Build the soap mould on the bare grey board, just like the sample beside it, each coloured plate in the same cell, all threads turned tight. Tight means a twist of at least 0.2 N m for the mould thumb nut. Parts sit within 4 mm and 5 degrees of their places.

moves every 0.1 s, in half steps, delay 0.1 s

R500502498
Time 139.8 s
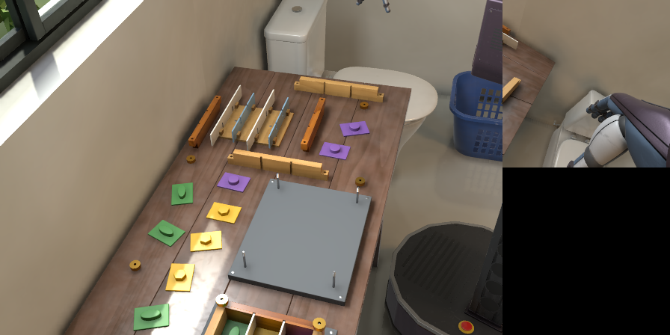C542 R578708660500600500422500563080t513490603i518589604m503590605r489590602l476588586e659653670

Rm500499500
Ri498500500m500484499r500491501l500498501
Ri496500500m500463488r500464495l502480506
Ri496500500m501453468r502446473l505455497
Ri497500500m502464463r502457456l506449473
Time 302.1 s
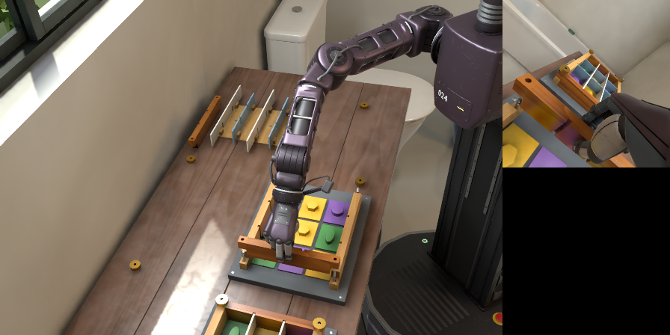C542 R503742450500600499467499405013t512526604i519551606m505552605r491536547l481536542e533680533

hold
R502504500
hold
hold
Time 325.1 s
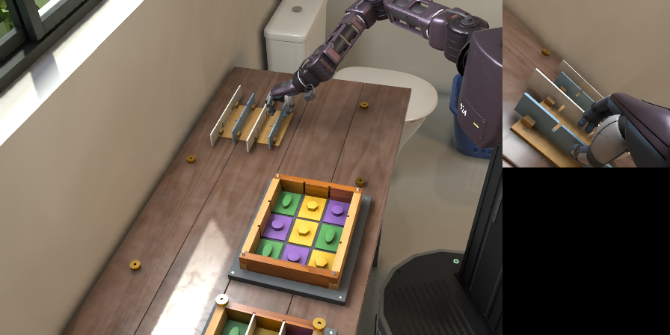C542 R503752589487599504406486531022t512521604i520556605m505556605r491534556l482533550e576688623

R502530499t501504499i499498499m500498499r500500499l500500499
R503514497t500502500i500499500m500499500r501500500l501500500
Rt501504499i500498499m500498499r500500499l500500499
R500502498t501509498i500495499m500495498r500500498l500500498
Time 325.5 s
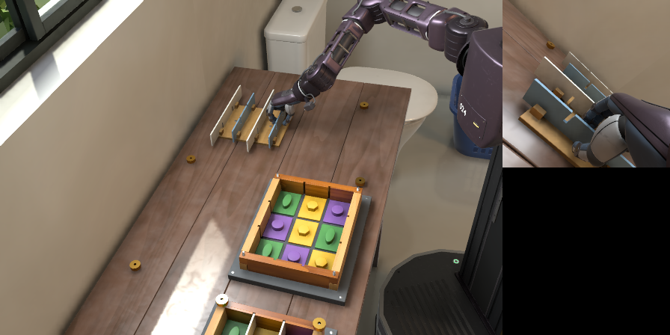C542 R503759588487599504406486531016t513525604i520554605m505554605r492534555l482533550e574689622

Rt500501500i500500501m500499500r499500500l500499500
Rt499500501i500499501m500498501r500500501l500500501
Rt499498502i500498501m500498502
Rt500501501i500495500m500496501
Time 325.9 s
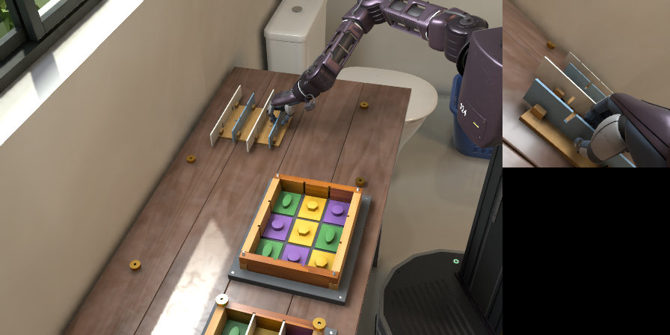C542 R503759588487599504406486531011t513528603i520553605m505552605r491534555l482532550e574689622

Rt500503500i500495500m500495500
Rt500505500i500495500m500494500
Ri500495500m500494500
Rt500504501i500494500m500500499
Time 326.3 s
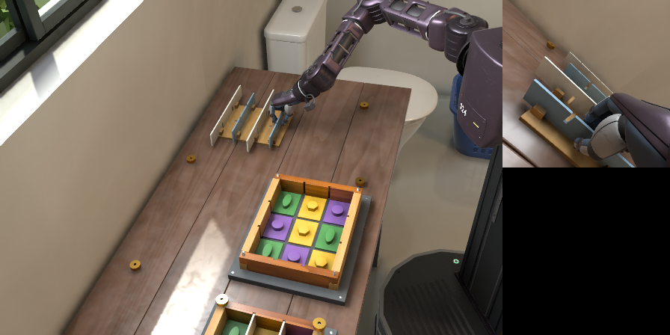C542 R503759588487599504406486531004t513530604i520547606m505547606r492534556l482533550e574689622

Rt500502499i500498499m500497498
Rt502518492i498491495m499490494r500500499l501500499
Rt505532481i495483490m498482490r500500497l501500498
Rt507539473i494478486m498479486
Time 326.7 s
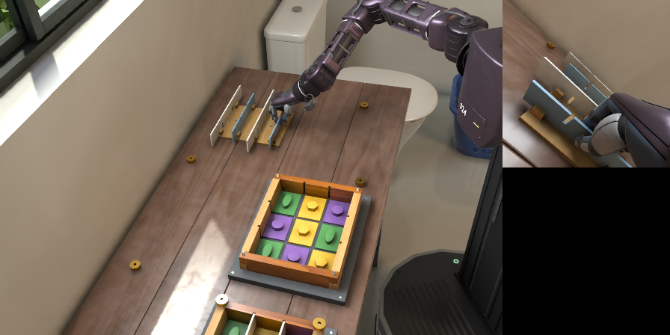C542 R503759588487599504406486531000t513532604i520545606m505545605r492534555l482533550e574689622

Rt506537474i494479487l501500498
Ri494479488m498479486r500500498l500500498
Rr500500498
Rr500500498l500500498
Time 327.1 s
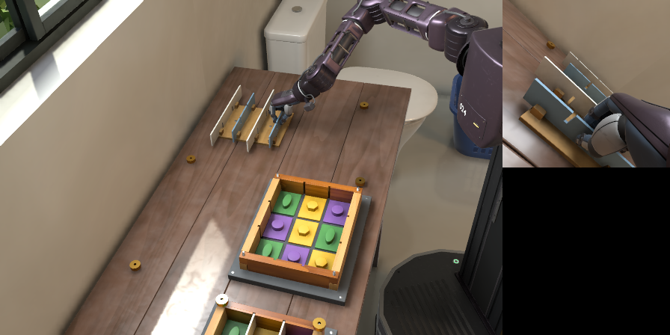C542 R503759588487599504406486531000t512535603i520545605m505545605r492534552l482533547e574689622

hold
R502488499t507536475r500500498l500501498
R502468499
R504444484500494500500
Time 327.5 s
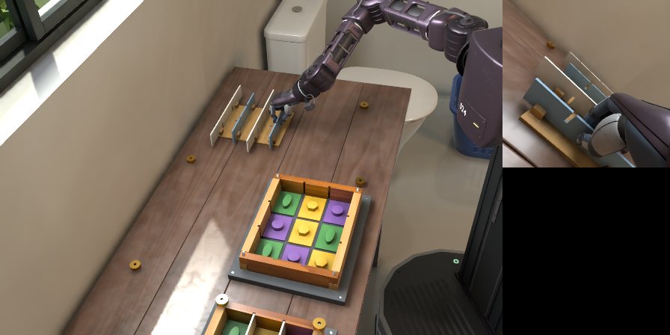C542 R503758588487599504406486531000t513535603i520545605m505545605r492534550l482533545e574689622

R506428460500484498500r500501498l500501498
R511434431499470494500
R515456405499456489500
R517480389499448487500
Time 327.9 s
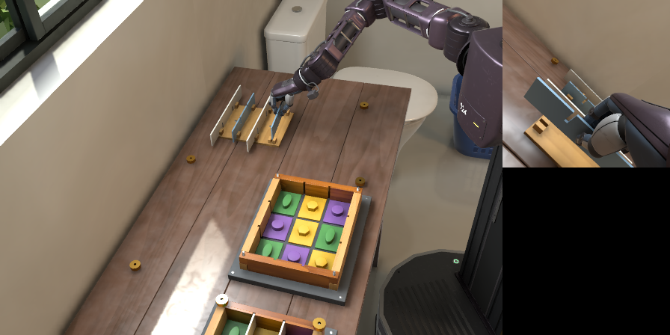C542 R504745579489599502402489517000t513535603i520545605m505545605r492535548l482535543e574685623

R516488384501446488500i494478487r500501499
R517492383500448490500
R517492383500446490500
R517492381503446488500
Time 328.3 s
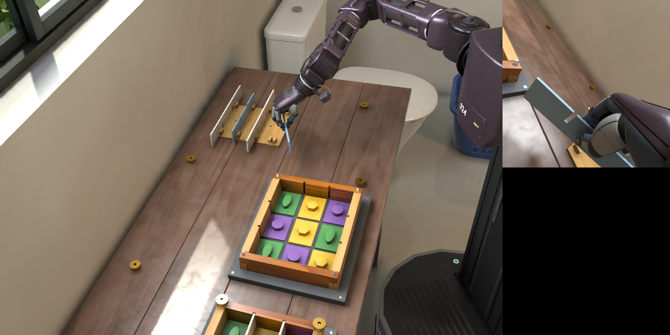C542 R507742556497600500402497481000t513535603i520545605m505545605r492535547l482535543e565684616

R518490385505448489500
R519490381505446489500
R519490381504446491500
R519490381506446491500
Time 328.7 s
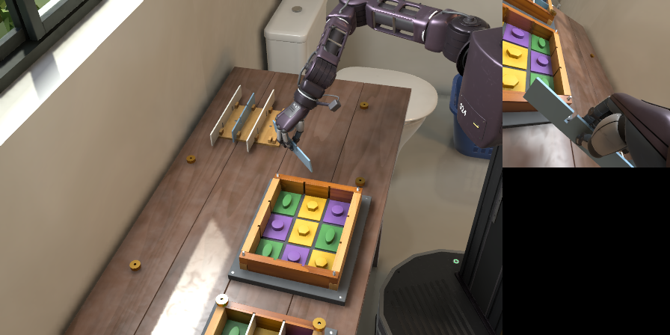C542 R511740533504600504416506447000t513535603i520545605m505545605r492535547l482535543e553683603

R518492383508448492500e448448409
R519492381508446492500e451446397
R519490381508446494500
R521494388507450496500
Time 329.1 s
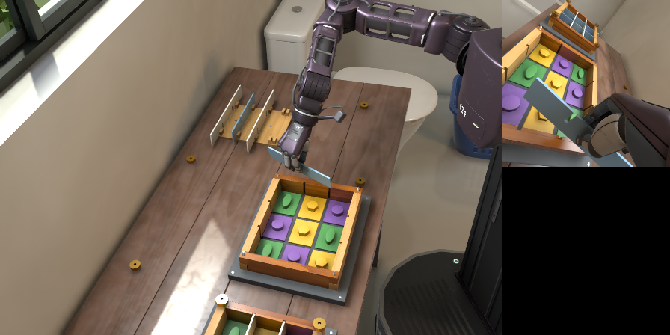C542 R513738513507599511437513423000t513535603i520545605m505545605r492535547l482535543e545676588

R519500398509454496500
R516508419507464498500
R510520449504476499500
R506524477
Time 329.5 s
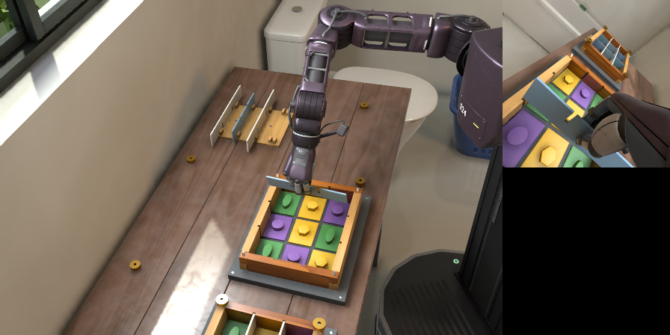C542 R516738493506598518465519408000t513535603i520545605m505545605r492535547l482535543e539677569

R504522493500496500500
R502514499
R500510498
hold
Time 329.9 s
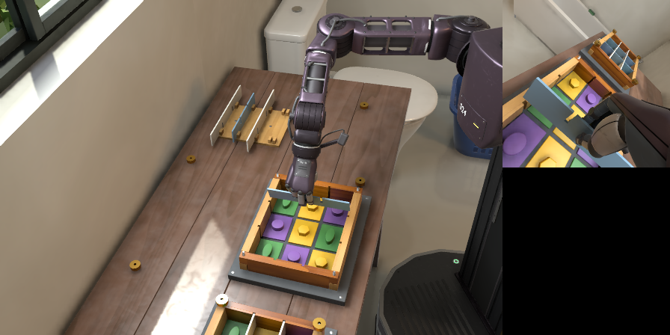C542 R517742490505598519470520407000t513535603i520545605m505545605r492535547l482535543e539680566

R502504499
hold
hold
hold
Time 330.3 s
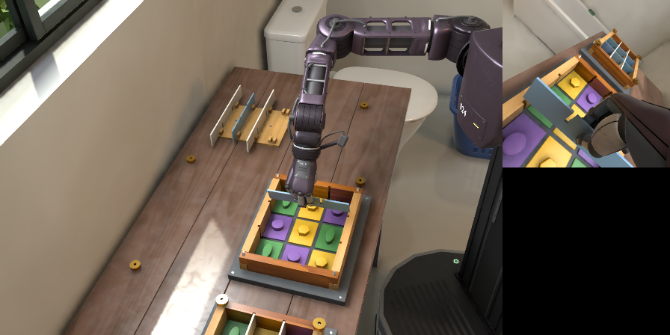C542 R517743490505598519470520407000t513535603i520545605m505545605r492535547l482535543e539681566

R500504500500500502500t506535476i494477487m498479487r499501500
R500508500499500504500e501492504
R502512500499498504500e501494504
R502510500497498503500e501492504
R502510500e501500506
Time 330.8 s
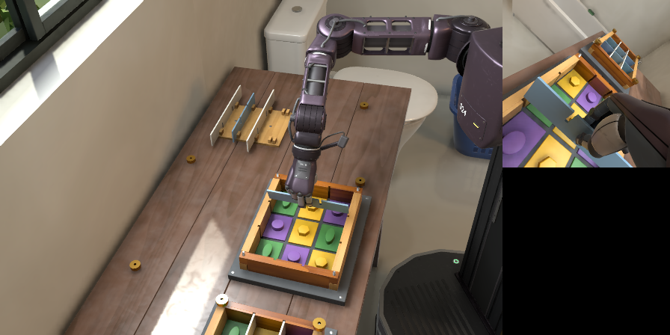C542 R517744491504598519470519407000t513535603i520545605m505544606r491536547l482535543e539680566

R500506500e501496504
R502508499e500498500
R502510499e500498500
R503508497e500500500
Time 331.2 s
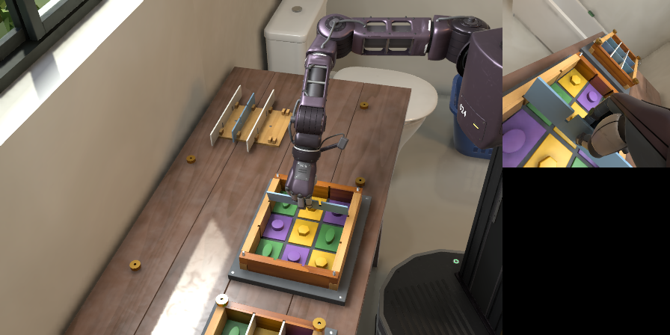C542 R516745491503598517470517406000t513535603i520545605m505544606r491536547l482535543e539681567

R501506496
R501504496498500501500
R502502499493500504500
R503504503482500508500
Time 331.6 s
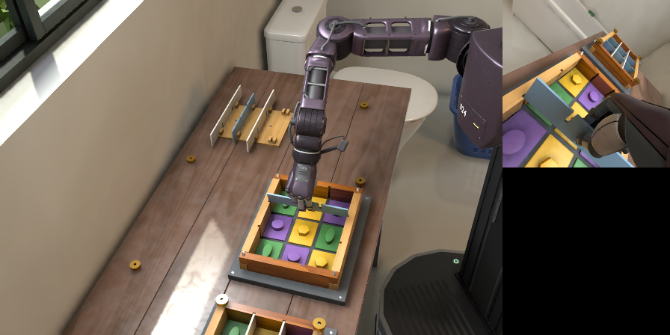C542 R516746490502599516470516406000t513535603i520545605m506544606r491536547l482535543e539682567

R504504509473500510500
R505506512467502510500
R505506512467500508500
R507504506478500507500
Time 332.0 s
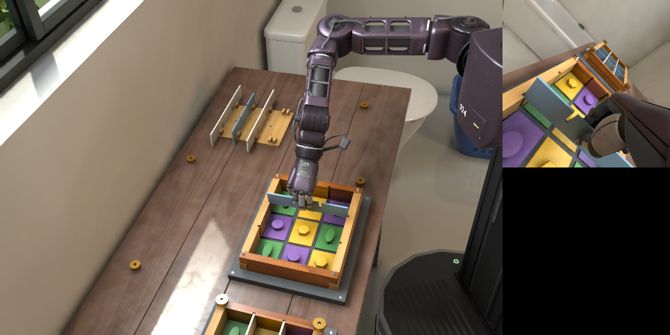C542 R516747491496600501469500405000t513535603i520545605m506545606r491536547l482535543e540685575

R504502501
hold
hold
hold
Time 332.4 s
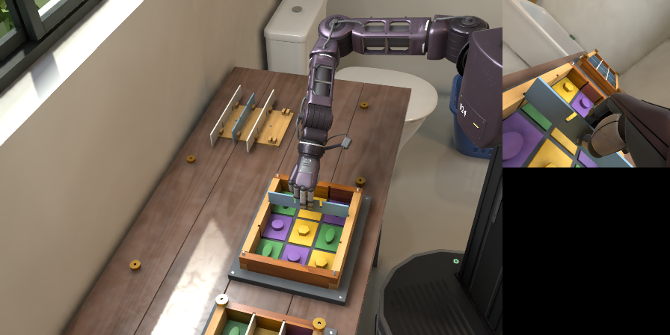C542 R517747492493599491469489405000t513535603i520545605m506545606r491536547l482535543e542688580

hold
R502502500498500501500
R504502501493500502500
R504502499493500504500
R504502499493500504500t506535477i494477486m497478485
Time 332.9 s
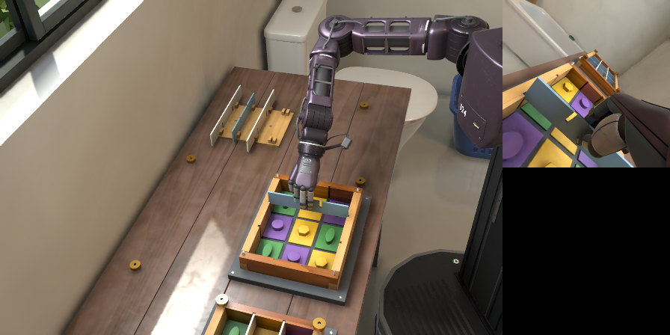C542 R517747492493599489470488406000t513535603i520545605m506545606r491536547l482535543e542689581

R502504499493500504500
R502508500493500502500
R502520499
R504532499
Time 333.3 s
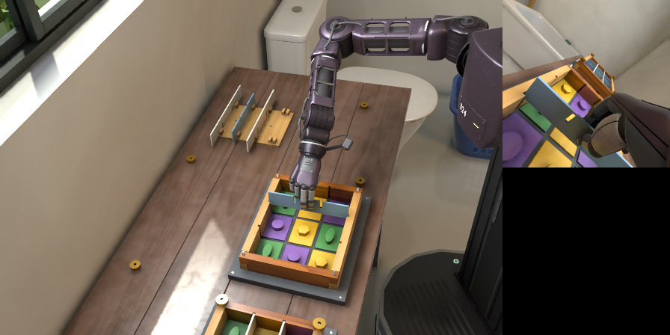C542 R517748492490598484470482406000t513535603i520544605m506544606r491536547l482535543e543691583

R503538497
R502536499
R502528499
R502520499
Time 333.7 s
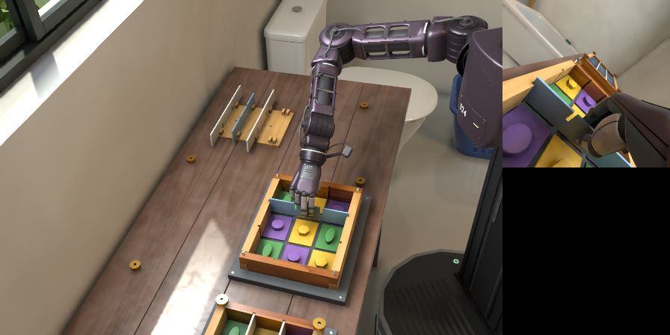C542 R517755492490598484470482406000t513535603i520544605m506544606r491536547l482535543e544697582

R500510498
hold
hold
hold
hold
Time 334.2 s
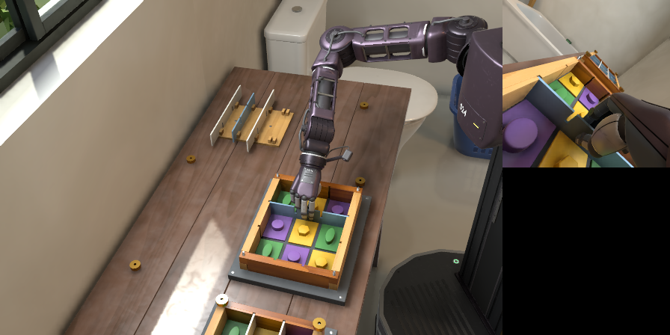C542 R517757492490598484470482406000t513535603i520544605m506544606r491536547l482535543e544697582

R502504500
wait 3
R500504498t502520491i497488495m498488494
Rt500499500i500499500m500499500
Rt500498500i500502500m500502500
Rt499497500i499504500m499504500
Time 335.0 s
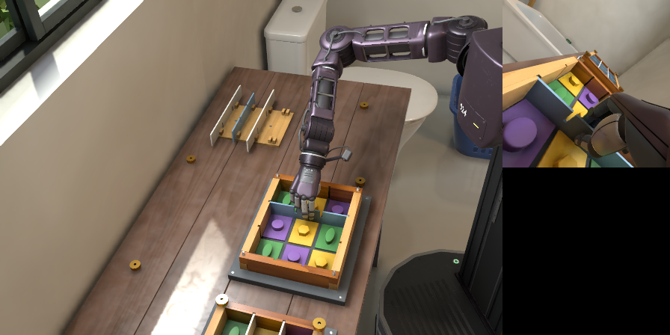C542 R517757492490598484470481406000t513533604i522545606m507545606r491536547l482535543e544697582

Rt500497499i499504499m500504499
Rt500498500m499503500
Rm499503500r500500501l500500501
Rr500500503l501498502
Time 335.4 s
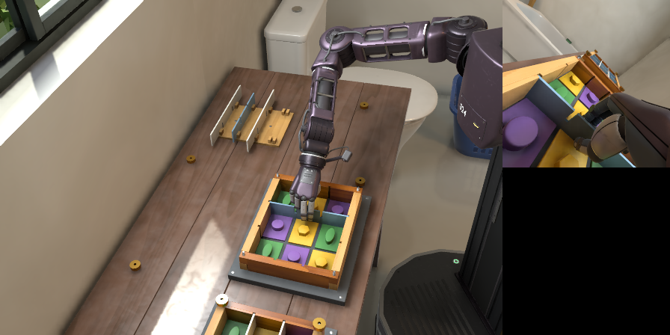C542 R517757492490598484470482406007t513530603i520549605m506549606r491536547l482535543e544697582

R502486499t500499501r500499503l500498504
R502458499m499500500r500498506l500499503e496462507
R497436514500506500500l500500502e501450523
R487432538500518500500r500500503l500501503e509452539
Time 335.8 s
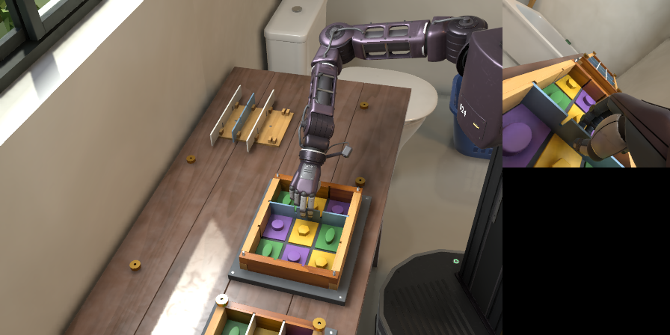C542 R517752492490598484470481406009t513529604i520550605m505551606r491534552l482533546e543695582

R476448566500530500500r500500502
R466474588500538498500l501500501
R461494602500544498500l501500501
R460502603502546499500
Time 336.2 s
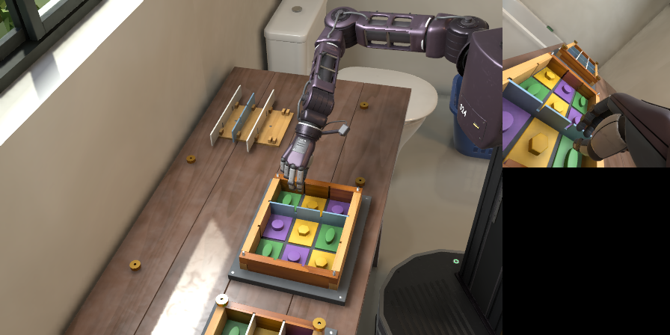C542 R510743509487598487447482417009t513528605i520550605m505551606r491534555l482533549e549690596

R460502603502546499500l500500501
R460502605500546498500
R460502605500546498500l500499501e539492551
R457502607500546498500e537490544
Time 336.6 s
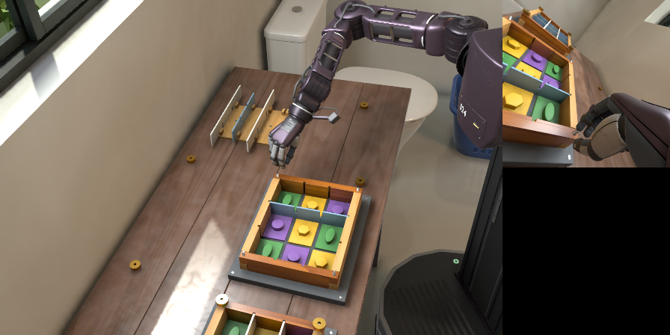C542 R503743528486599491426483435009t513528605i520550605m505551606r491534555l482533550e555691605

R458502605500546498500e532490537
R460502603500546498500e528494529
R458502605500548498500e526492527
R458500603500546500500
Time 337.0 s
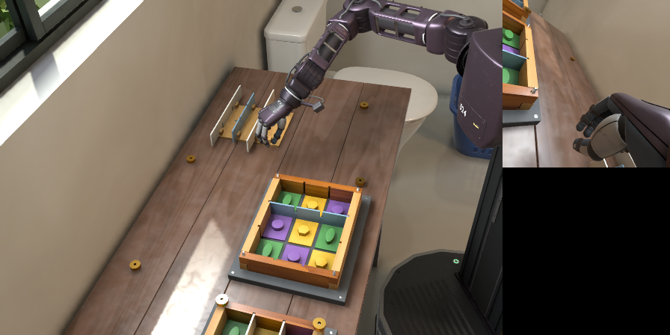C542 R495743550485599495409484462009t513528605i520550605m505551606r491534555l482533550e562690613

R458502605500546500500
R458502605500546500500
R457502607500548498500
R458500603500546498500
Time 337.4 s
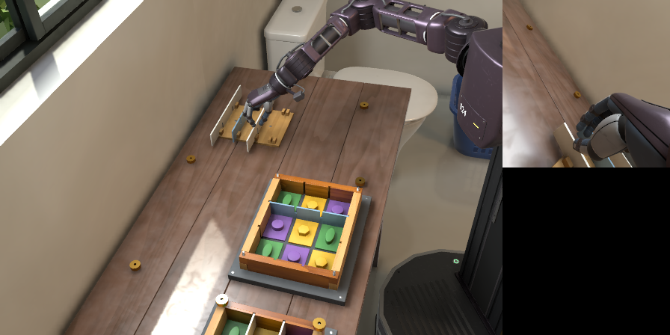C542 R485743574485599500401485497009t513528605i520550605m505551606r491534555l482533550e566690617

R458502603500546498500
R461508602500546500500e491494494
R467520585500538500500
R479534552500524500500
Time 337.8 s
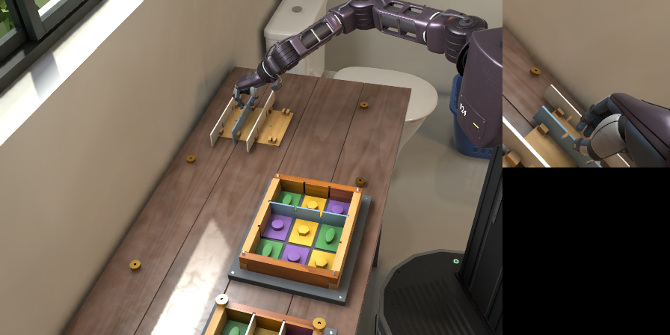C542 R478744592487599503404486524009t513528605i520550605m505551606r491534555l482533550e566690616

R490538522
R499522506502504500500
hold
R502500499
